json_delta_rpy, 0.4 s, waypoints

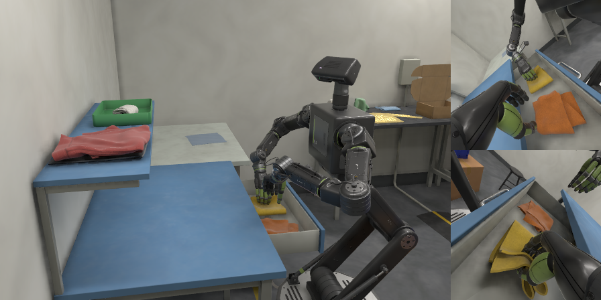R 282 -184 725, -1 3 -100, 1 100 3, 27, tips 14 26 124, 21 67 125, 4 67 126, -13 67 122, -28 69 109. L 313 111 886, 1 -14 -99, 0 99 -14, 46, tips 15 -16 124, 21 -78 125, 4 -77 126, -13 -78 121, -28 -80 110. Base. Camera 725 1529 1574, -13 -94 -31, -99 15 -1

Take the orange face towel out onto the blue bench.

{"right": {"position": {"x": -0.2, "y": -4.9, "z": 0.5}, "grip": 0.36, "thumb": {"thumb_x": 0.2, "thumb_y": -3.8, "thumb_z": -0.2}, "index": {"index_x": 0.0, "index_y": 4.5, "index_z": 0.1}, "middle": {"middle_x": -0.3, "middle_y": 4.8, "middle_z": -0.2}, "ring": {"ring_x": 0.0, "ring_y": 5.1, "ring_z": 0.0}, "little": {"little_x": 0.0, "little_y": 5.1, "little_z": 0.0}}, "left": {"position": {"x": -0.1, "y": -0.1, "z": 0.1}, "thumb": {"thumb_x": 0.1, "thumb_y": 0.2, "thumb_z": 0.0}, "index": {"index_x": -0.1, "index_y": 0.6, "index_z": 0.0}, "middle": {"middle_x": 0.0, "middle_y": -0.1, "middle_z": 0.0}, "ring": {"ring_x": 0.0, "ring_y": 0.7, "ring_z": 0.0}, "little": {"little_x": 0.1, "little_y": 0.6, "little_z": 0.0}}, "base": {"forward": -0.1, "left": 0.0, "turn_left": 0.0}}
